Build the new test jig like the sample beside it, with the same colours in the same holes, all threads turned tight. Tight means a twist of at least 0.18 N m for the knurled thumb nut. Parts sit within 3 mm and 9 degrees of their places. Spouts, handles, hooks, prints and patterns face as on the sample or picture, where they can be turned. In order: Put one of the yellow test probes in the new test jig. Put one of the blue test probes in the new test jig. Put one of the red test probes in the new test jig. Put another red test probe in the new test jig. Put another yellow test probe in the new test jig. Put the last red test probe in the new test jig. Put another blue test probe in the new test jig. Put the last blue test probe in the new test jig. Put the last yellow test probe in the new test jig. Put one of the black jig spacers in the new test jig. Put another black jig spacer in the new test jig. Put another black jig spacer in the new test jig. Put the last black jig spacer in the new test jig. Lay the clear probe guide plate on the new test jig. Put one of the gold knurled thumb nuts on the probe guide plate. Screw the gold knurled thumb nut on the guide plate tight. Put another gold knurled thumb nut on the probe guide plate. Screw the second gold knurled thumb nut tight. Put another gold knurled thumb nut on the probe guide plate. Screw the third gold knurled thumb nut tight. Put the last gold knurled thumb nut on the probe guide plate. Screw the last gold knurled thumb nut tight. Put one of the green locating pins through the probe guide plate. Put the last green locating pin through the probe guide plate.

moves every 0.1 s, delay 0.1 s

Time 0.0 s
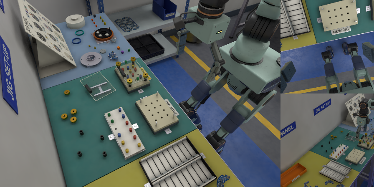C550 R544604371500600500451500587138e613516422

hold
B501498500
B504493500
B508487500
B512481500
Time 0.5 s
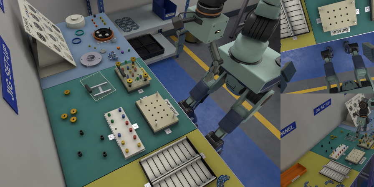C550 R542604372500600500451500587138e612516422

B515475500
B518470500
B519467500
B520466499
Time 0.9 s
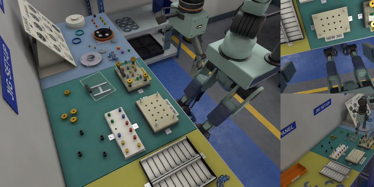C550 R530604379500600500451500587138e602516428

B521466499
B521466500
B519469500
B516472500
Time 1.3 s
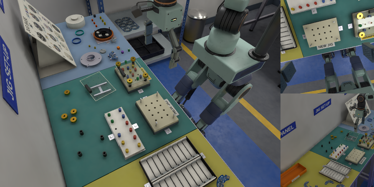C550 R515604387500600500451500587138e587516437

B513477500
B510482500
B507489500
hold
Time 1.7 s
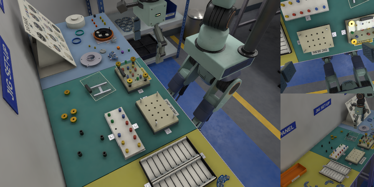C550 R506604393500600500451500587138e576516443

hold
hold
hold
hold
